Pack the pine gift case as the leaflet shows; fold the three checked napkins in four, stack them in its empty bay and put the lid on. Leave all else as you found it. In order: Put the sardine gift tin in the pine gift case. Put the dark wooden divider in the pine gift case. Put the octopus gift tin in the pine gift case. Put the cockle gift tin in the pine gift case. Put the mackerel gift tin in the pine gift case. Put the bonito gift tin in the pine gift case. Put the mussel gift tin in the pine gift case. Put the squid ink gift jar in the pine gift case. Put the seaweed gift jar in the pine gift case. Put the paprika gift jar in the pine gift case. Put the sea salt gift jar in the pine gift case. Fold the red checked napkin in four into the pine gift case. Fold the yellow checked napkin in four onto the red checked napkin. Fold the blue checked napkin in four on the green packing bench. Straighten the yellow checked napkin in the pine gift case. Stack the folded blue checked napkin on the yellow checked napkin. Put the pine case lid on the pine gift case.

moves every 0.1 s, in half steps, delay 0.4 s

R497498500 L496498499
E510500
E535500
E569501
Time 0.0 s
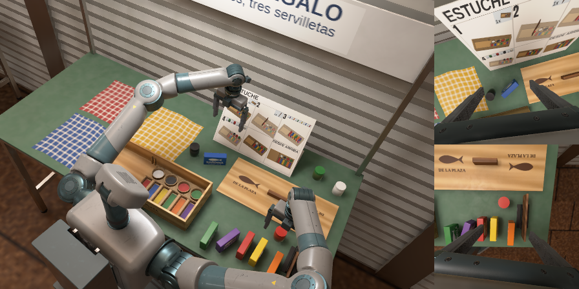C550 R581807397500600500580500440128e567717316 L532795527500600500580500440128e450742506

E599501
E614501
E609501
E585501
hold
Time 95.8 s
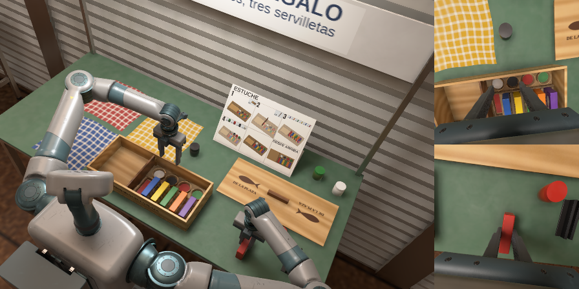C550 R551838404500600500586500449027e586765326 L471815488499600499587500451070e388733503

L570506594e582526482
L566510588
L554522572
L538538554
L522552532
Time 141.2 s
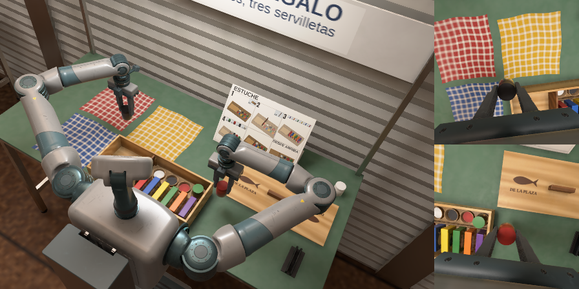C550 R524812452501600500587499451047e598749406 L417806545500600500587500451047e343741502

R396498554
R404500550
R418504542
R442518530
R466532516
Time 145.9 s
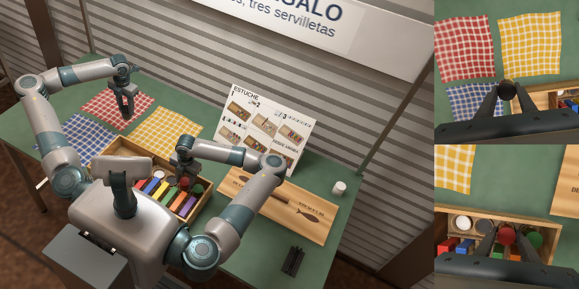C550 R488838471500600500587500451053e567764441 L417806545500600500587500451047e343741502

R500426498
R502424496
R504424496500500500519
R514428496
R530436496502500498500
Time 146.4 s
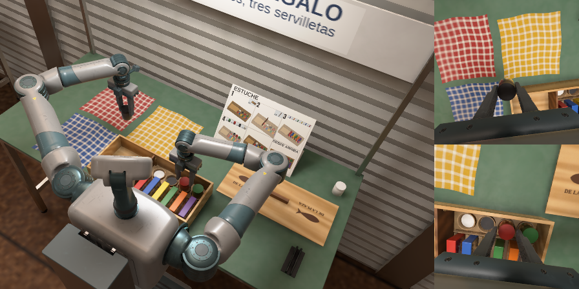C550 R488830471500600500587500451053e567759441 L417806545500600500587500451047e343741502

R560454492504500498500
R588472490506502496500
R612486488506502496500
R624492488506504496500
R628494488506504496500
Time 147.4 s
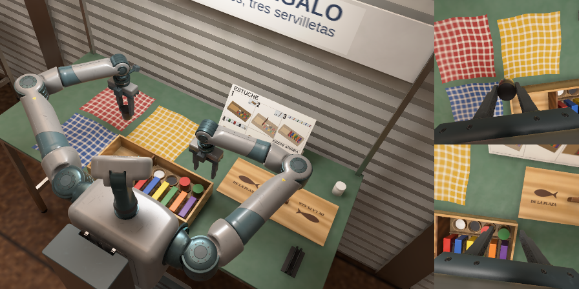C550 R511812470502600505586500450072e584747426 L417806545500600500587500451047e343741502

R628494488508504494500
R628494488508504494500
R628494488506502494500
R628494488506502494500
R628494488506502494500
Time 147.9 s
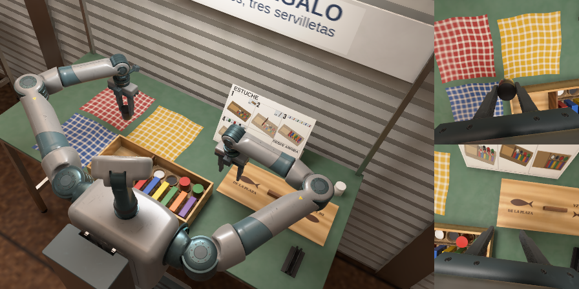C550 R537811468506599510586500448072e597747406 L417806545500600500587500451047e343741502

R630492488508504494500e526506418
R630494488508504494500e522506422
R630494490508504494500e518504428
R628496492508502494500
R628498492508502494500
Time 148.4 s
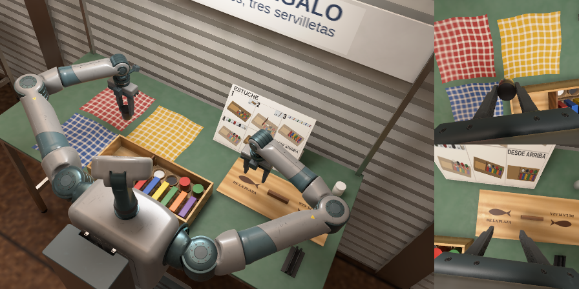C550 R561810467509599514585500447072e606749388 L417806545500600500587500451047e343741502

R628500494508504494500
R628500496508504494500
R628502498508506494500
R628504500508506494500
R628506504508506494500e502508484
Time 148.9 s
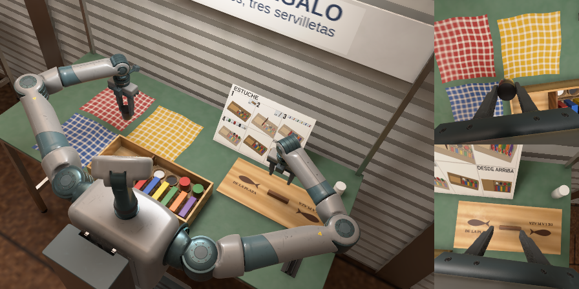C550 R590809466513597519584500445072e610751373 L417806545500600500587500451047e343741502

R628506504508506494500e500502492
R628508506506506494500
R628508508506506494500
R626508510508506494500
R624510510508506492500
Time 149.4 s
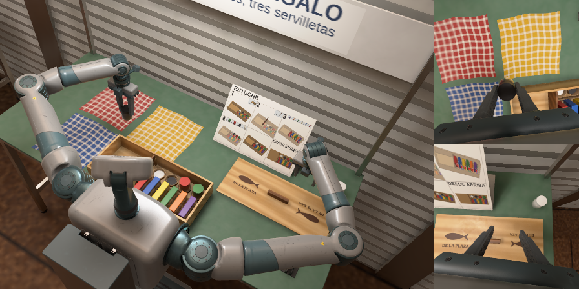C550 R616810466517596524582500442072e611753365 L417806545500600500587500451047e343740502

R616516508508506492500
R604520510506506492500
R582534514
R560546518e496516542
R538556520
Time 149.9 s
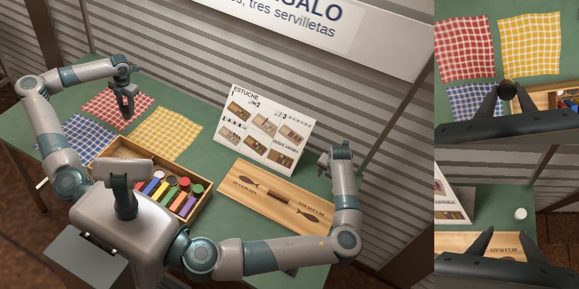C550 R642812468520594527579501439072e611755366 L417806545500600500587500451047e343742502

R524558520
R514552516
R508538512
R504520506
R500508502
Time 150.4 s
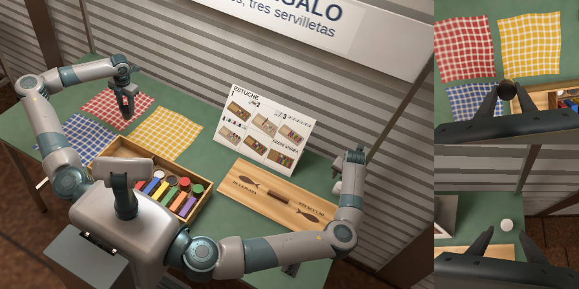C550 R659820471523593529578500437072e610758373 L417806545500600500587500451047e343741502

hold
hold
hold
hold
hold
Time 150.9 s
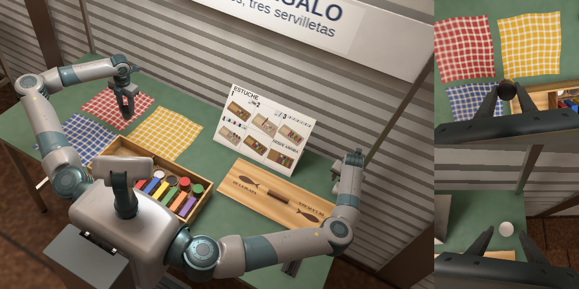C550 R662828474524593529578500437072e609761377 L417806545500600500587500451047e343741502

R496498500
hold
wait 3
R500504500
R502514502
R506526506
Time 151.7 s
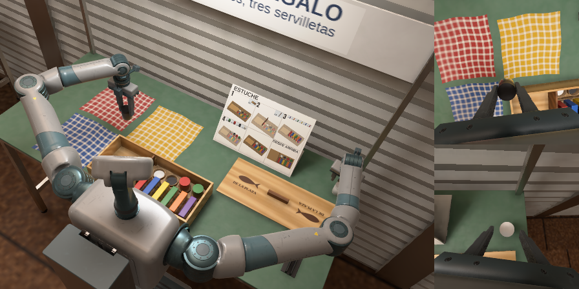C550 R661828474524593529578500437072e609762377 L417806545500600500587500451047e343741502

R508538510502500500500
R510544512
R510544512
R508538510
R506528508
hold
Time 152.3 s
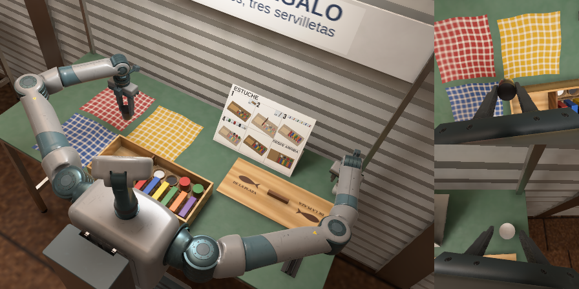C550 R662833476524593529578500437072e609763379 L417806545500600500587500451047e343741502

R500506500
hold
hold
hold
R500498498500500500494
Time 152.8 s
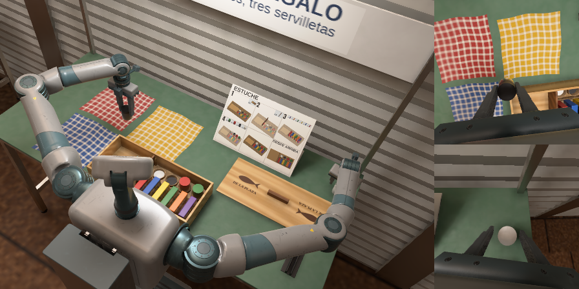C550 R664839478524593529578500437072e607768383 L417806545500600500587500451047e343741502

hold
R498498498500500500494
hold
R498496498500500500494
hold
R500496498500500500494
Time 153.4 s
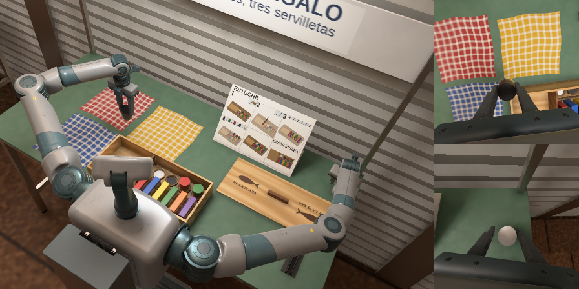C550 R664840478524593529578500437060e607768383 L417806545500600500587500451047e343741502

R498498498
R498498498500500500494
hold
hold
hold
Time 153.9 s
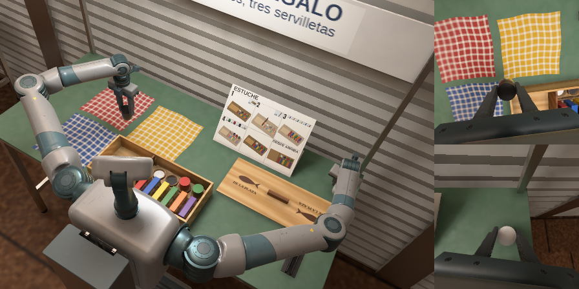C550 R664839478524593529578500437048e607768383 L417806545500600500587500451047e343741502

R498498498500500500494 L504498490
L512498482
L526500466
L538500452
L554502432
L564502420
L574504408
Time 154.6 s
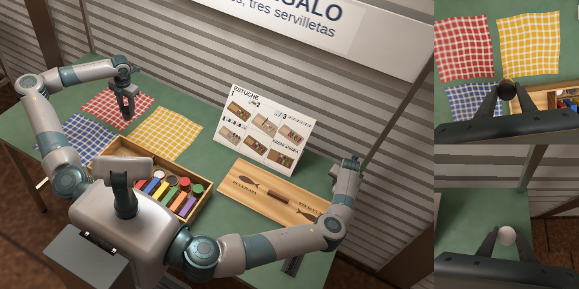C550 R664839478524593529578500437047e607768383 L418806544500600500587500451047e343741502

L578504404e552484524
L578504402e560482526
L578504402e564480526
L578504402e568478526
L578504400
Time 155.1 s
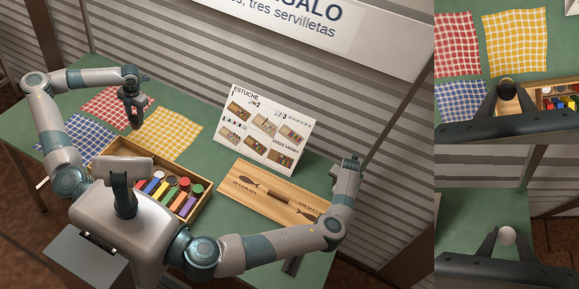C550 R664839478524593529578500437047e607768383 L429807532500600500587501451047e348740504

L580504400
L580504400
L578504402
L578504402
L576504404e610480516
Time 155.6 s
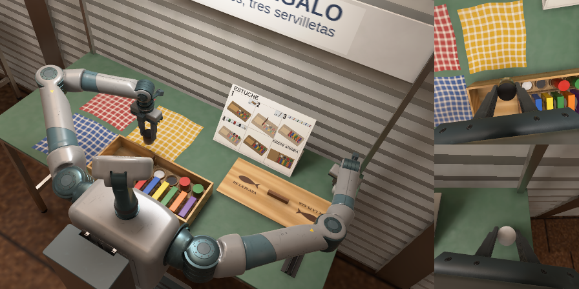C550 R664839478524593529578500437047e607768383 L447809510499600500587501451047e360735509

L574506406e612480512
L564510418
L552516432
L534530456
L518540476
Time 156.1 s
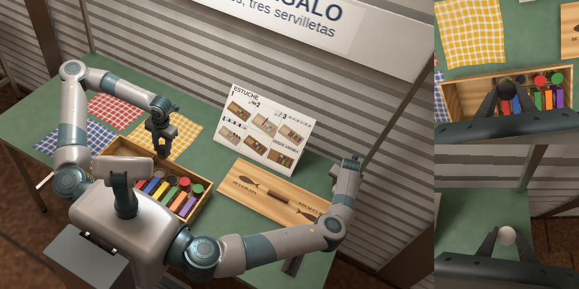C550 R664839478524593529578500437047e607768383 L462810492499600500587501451047e381731515

L506542490
L500536496
L498522498
hold
hold
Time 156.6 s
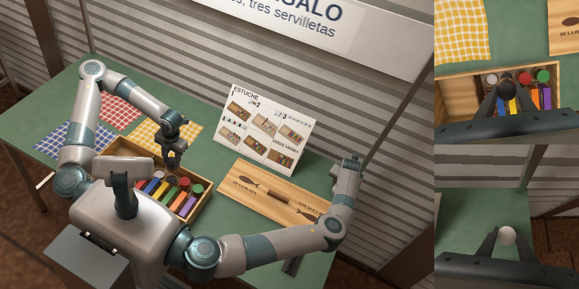C550 R664839478524593529578500437047e607768383 L473815480499600500587500451047e398731516

hold
hold
hold
hold
L496498500
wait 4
L496506498
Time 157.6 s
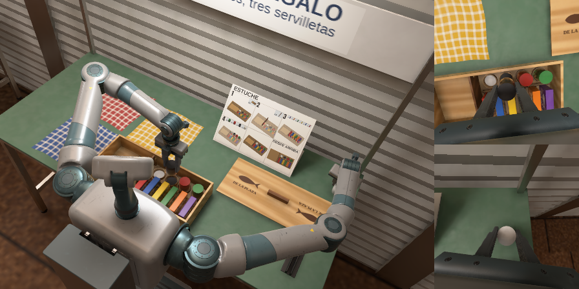C550 R664839478524593529578500437047e607768383 L473819480500600500587500451047e399734517

L496514498
L496526498
L496536498
L496544498
L496548498
L498544498e510528504
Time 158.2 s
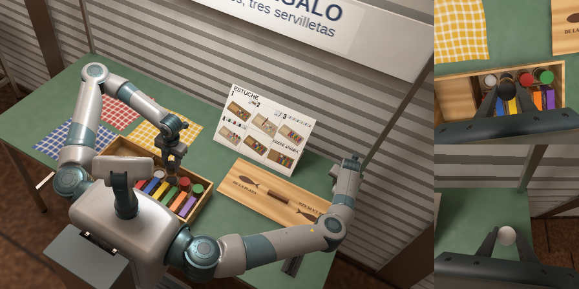C550 R664839478524593529578500437047e607768383 L473821480500600500587500451047e399735517

L498538498e506520504
L498530500
L498526500
L498524500
L498522498
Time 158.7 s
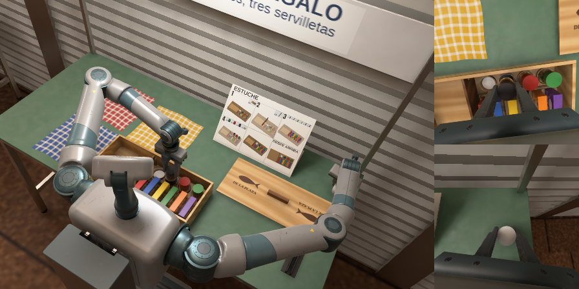C550 R664839478524593529578500437047e607768383 L472829479500600500587500451047e400741518

L498520498
L498518498
hold
hold
hold
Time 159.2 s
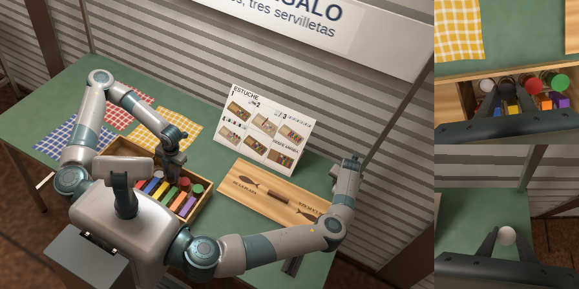C550 R664839478524593529578500437047e607768383 L472836480500600500587500451047e401744519

hold
L496500498500500500510
L496500498500500500506
hold
hold
hold
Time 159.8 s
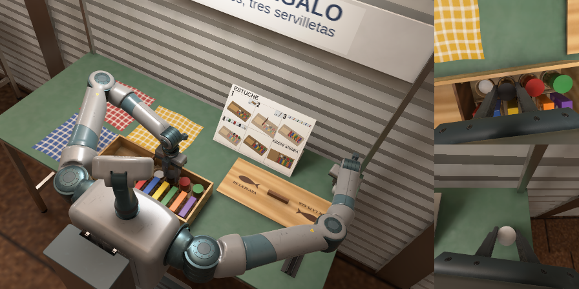C550 R664839478524593529578500437047e607768383 L473838480500600500587500451047e401746519

hold
L498488500
L498476500
L498458500
L498444498
L498432498
L498426498
